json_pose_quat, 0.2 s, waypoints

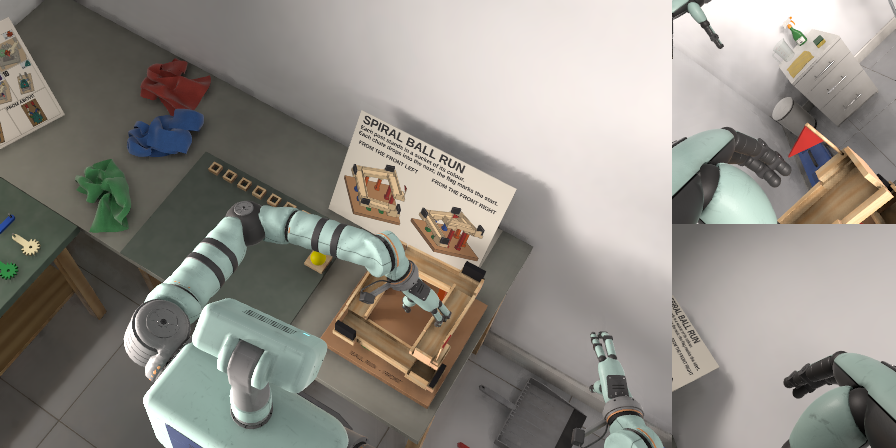R 457 -462 1133, 50 29 -82, 71 41 58, 81, tips 13 -10 103, 18 89 104, 3 90 105. L 425 -134 1011, 2 -6 -100, -11 99 -6, 54, tips 13 -6 105, 18 -73 105, 3 -73 105. Base. Camera -203 -299 2501, 42 25 -87, 53 -85 1
{"right": {"position": [0.457, -0.462, 1.133], "rotation": [0.152, 0.476, 0.826, 0.263], "gripper": 0.081, "thumb": [0.013, -0.010, 0.103], "index": [0.018, 0.089, 0.104], "middle": [0.003, 0.090, 0.105]}, "left": {"position": [0.425, -0.134, 1.011], "rotation": [0.010, -0.054, 0.998, -0.030], "gripper": 0.054, "thumb": [0.013, -0.006, 0.105], "index": [0.018, -0.073, 0.105], "middle": [0.003, -0.073, 0.105]}, "base": [0.000, 0.000, 0.000]}

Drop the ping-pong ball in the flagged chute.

{"right": {"middle": [0.003, 0.089, 0.105]}, "left": {"position": [0.439, -0.089, 0.994], "rotation": [0.005, -0.119, 0.993, -0.022], "gripper": 0.058, "thumb": [0.013, -0.004, 0.104], "index": [0.018, -0.075, 0.105], "middle": [0.003, -0.074, 0.105]}}
